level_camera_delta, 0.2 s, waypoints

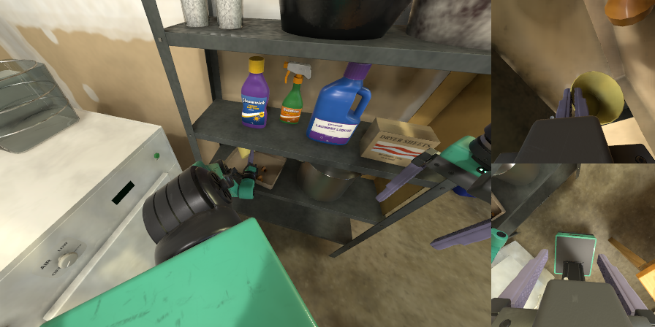R 276 264 117, 0 100 0, 46 0 -89, 80. L 30 600 623, 11 -15 98, -38 91 18, 4. Camera 707, 0 75 67, 100 0 0

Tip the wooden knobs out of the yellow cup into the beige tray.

R500500500500500500500 L500501500498501498496
